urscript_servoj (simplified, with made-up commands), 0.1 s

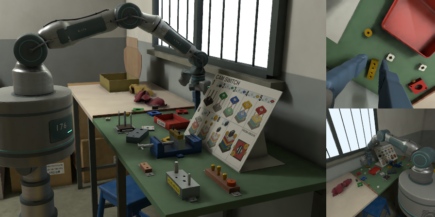R joints -41 66 60 3 51 -27, 577 491 66, 2 7 -100, -92 40 1, 34. Torso joints 246. Base. Camera 1056 -1119 509, -37 90 -25, 92 38 1
servoj([-0.7185, 1.1475, 1.0409, 0.0520, 0.8870, -0.4730])
rq_move(160)
set_torso([0.246])
set_base([0.000, 0.000, 0.0000])

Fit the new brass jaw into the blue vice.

servoj([-0.7160, 1.1613, 1.0173, 0.0545, 0.8811, -0.4672])
set_base([0.000, 0.000, -0.0001])
